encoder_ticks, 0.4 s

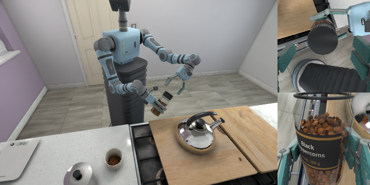R joints 23 4 101 -148 88 -59, 513 -124 138, 51 47 -72, 84 -45 30, 66. L joints 67 -9 40 43 -104 151, 525 -26 250, -12 -70 -71, -73 -42 54, 94. Torso joints 486. Camera 828 -668 728, -55 58 -61, 72 70 2
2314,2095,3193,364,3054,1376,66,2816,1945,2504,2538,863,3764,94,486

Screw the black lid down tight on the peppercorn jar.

2313,2096,3197,365,3056,1378,56,2809,1928,2472,2527,897,3750,80,486
